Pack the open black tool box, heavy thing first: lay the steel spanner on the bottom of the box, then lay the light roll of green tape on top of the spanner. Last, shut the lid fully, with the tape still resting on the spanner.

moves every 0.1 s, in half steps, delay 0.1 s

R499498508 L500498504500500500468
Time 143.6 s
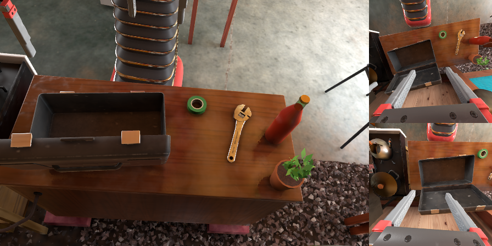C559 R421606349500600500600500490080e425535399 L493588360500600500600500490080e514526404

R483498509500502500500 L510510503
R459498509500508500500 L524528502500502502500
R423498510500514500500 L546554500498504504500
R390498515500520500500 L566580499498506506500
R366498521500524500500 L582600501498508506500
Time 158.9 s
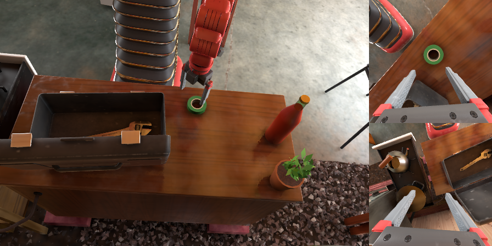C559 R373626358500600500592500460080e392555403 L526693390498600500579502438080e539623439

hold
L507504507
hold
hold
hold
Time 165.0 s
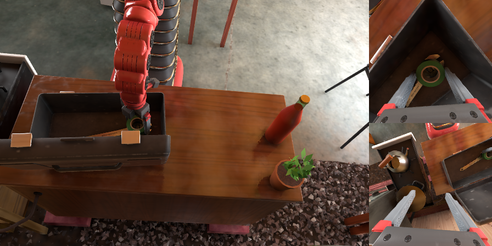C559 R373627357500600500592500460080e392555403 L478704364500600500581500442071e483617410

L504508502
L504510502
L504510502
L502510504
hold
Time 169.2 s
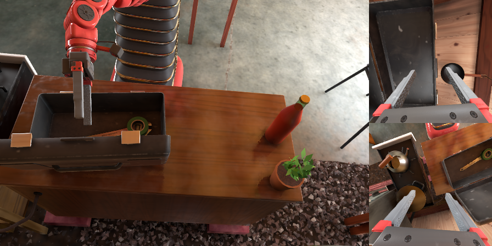C559 R373627357500600500592500460080e392555403 L454633325510530405504405471080e478621430

L498488498494504498500
hold
hold
hold
hold
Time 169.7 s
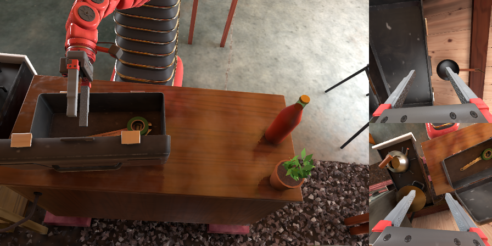C559 R373627357500600500592500460080e392555403 L453631325509526404502404474080e478621430

hold
L502498498
hold
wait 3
L505500486500500500460
L506504470500500502460
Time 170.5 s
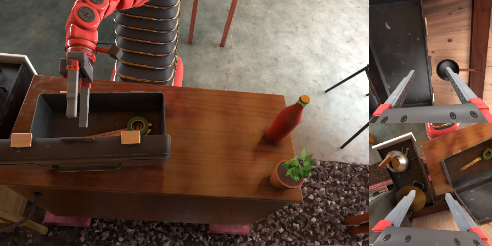C559 R373627357500600500592500460080e392555403 L453631324508526404502404474080e477621429

L510510451500500502460
L507514438500500502468
L509518443
L502514456
L498510476502502500500
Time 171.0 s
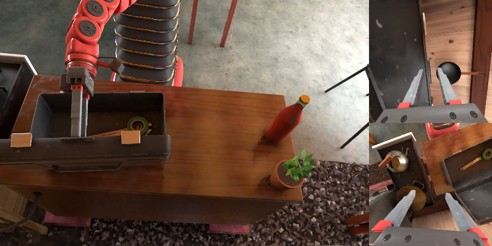C559 R373627357500600500592500460080e392555403 L455634313509526404503404474036e468617425

hold
hold
hold
hold
L504498504500500500474
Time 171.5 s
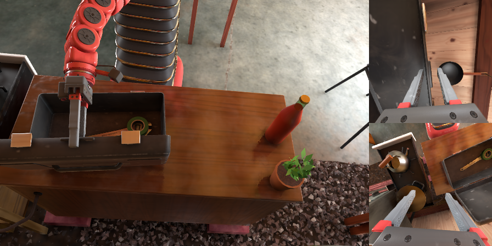C559 R373626357500600500592500460080e392555403 L455635310508527404503404473036e466615424

hold
hold
hold
hold
hold
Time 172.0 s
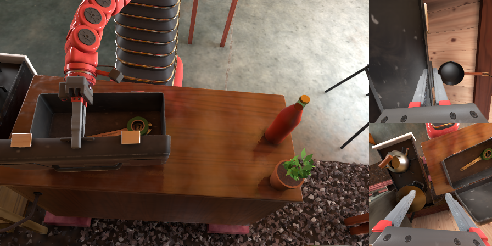C559 R373627357500600500592500460080e392555403 L455636311508528404502404472013e466615424

L504490504496500500496
L503486516488500499500
L501480536476500498500
L497474564460500497500
L497474588450500496500
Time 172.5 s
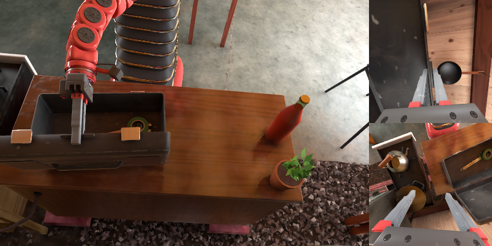C559 R372627357500600500592500460080e392555403 L454634315509518402502402482013e471623427

L496480604442502495500
L495488612438502495500
L493498614438500495500
L493506614438500495500
L494514606442500495500
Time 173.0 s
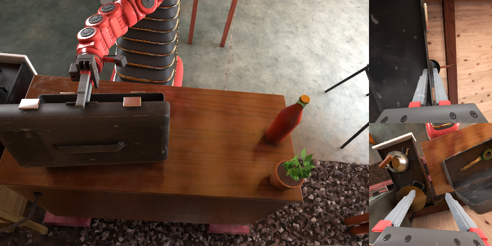C559 R372626358500600500592500460080e392555403 L453632337509476403498403524013e477643442

L494518598446500496500
L493520582454502496500e431530539
L493518568464502497500e422514524
L488512547476504498500e435500511
L490504527e456494502
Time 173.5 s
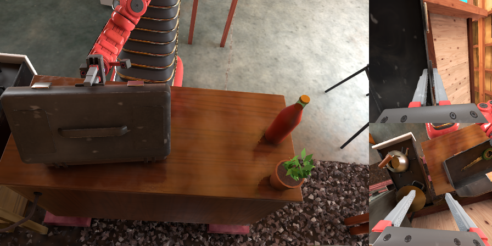C559 R373627357500600500592500460080e392555403 L453637352508448415494415552013e466649450

R504496506
L493494507
hold
hold
L502496504500500500500
hold
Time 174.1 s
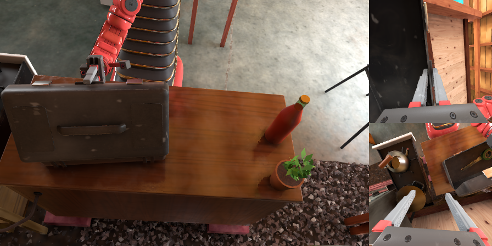C559 R373626357500600500592500460080e392555403 L452637353508447416495415553012e464649451

R502498506
hold
L502496502500500500500
hold
hold
hold
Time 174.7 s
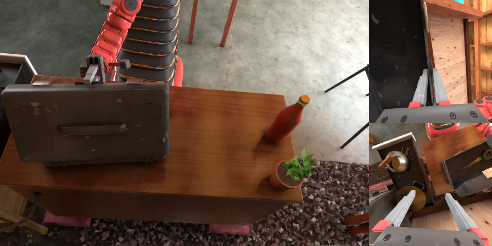C559 R373626358500600500592500460080e392555403 L452637353508447415495415552012e464648451

L502498504498500500540
L502498504498500500540
L502496504500500500540
L502496504500500500540
L504494504500500500535
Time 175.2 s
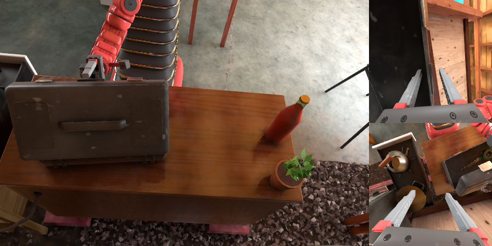C559 R372627358500600500592500460080e392555403 L451638353508447416494415553059e463649451

L506496502
hold
hold
hold
L513498509504498500500
L509490511508500503500
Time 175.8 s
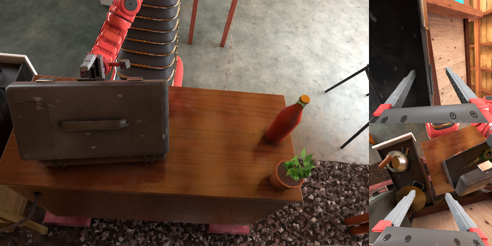C559 R373627358500600500592500460080e392555403 L452638353508447416494415553080e464649451

L507480515514502505500
L493478515520504506500e589490493
L485490515528506502500e588478481
L483504515534506501500
L487510513536504501500
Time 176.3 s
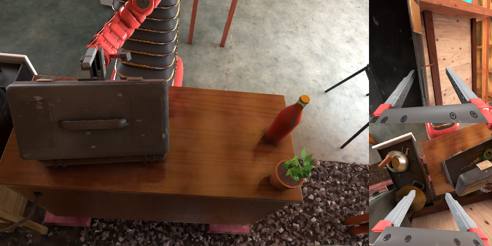C559 R373626357500600500592500460080e392555403 L452636355509460409497409540080e482647450

L493514513538502503500
R502498504 L499526508548502504500
L502542506558502505500
R504498504 L502556506568502505500
L501564512572500506500
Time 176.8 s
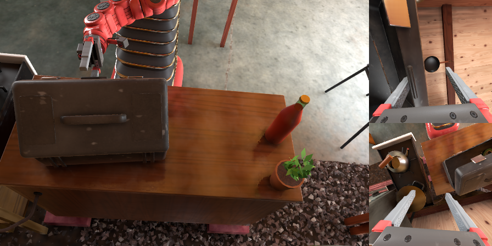C559 R373627357500600500592500460080e392555403 L450643358508493401499400507080e489641449

L500570526572500506500
L497576542568502505500
L495576568552502504500
L495572584536502503500
L495566586522500502500
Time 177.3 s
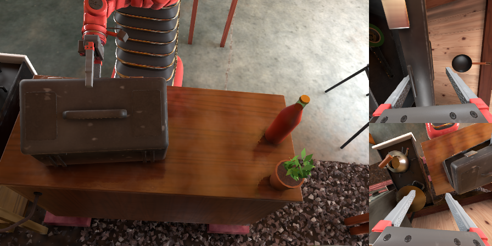C559 R373627357500600500592500460080e392555403 L449658365506538408503407462080e490639450

L498558574514498501500
L497544560
L498530546
L499522534502500500500
L500522526
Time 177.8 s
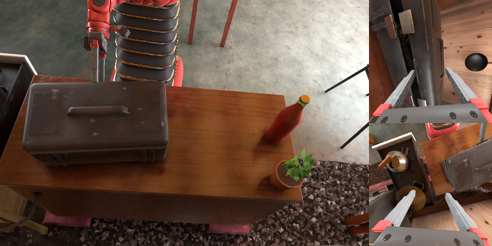C559 R373627357500600500592500460080e392555403 L449669378506545411503411455080e491643457

L503526516
L503534508
L502536504
L500536502
L500534502
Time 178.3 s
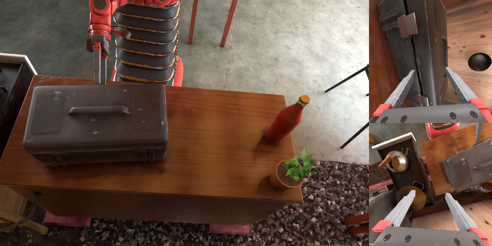C559 R373627358500600500592500460080e392555403 L449675381506546411503411455080e491646459

L500534502
L502532502
L502530502
L502522504
L502518502
